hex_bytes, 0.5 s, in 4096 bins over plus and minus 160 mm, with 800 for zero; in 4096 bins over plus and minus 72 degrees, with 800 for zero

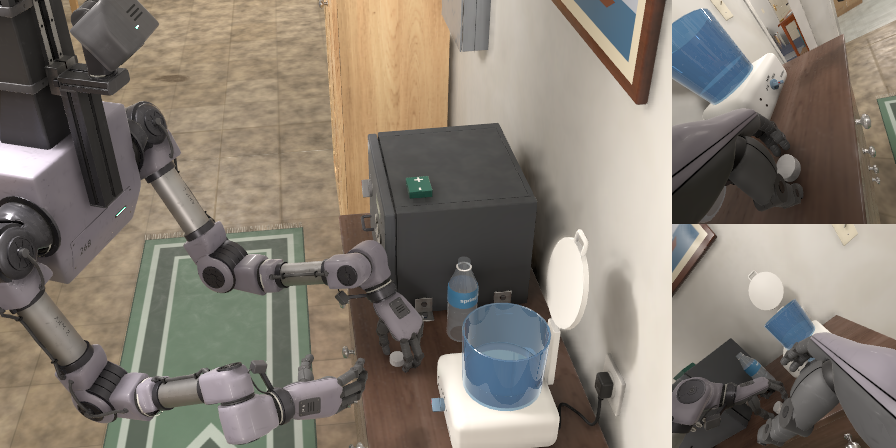R -59 1102 1129, 27 23 94, 96 0 -27, 84, tips 15 -3 125, 25 96 125, 5 96 126, -15 97 122, -38 95 107. L 67 1248 1292, 0 100 0, -66 0 75, 49, tips 15 -15 124, 23 -79 125, 5 -78 125, -11 -40 66, -27 -38 60. Base. Camera 1263, -3 57 82, 100 5 0

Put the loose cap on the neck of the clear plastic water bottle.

8008008008008008001F2800800800800800800800800800800800800800800800800800800800800800A308017AE8017FA86E80380087B7FD800800800800800800800800800
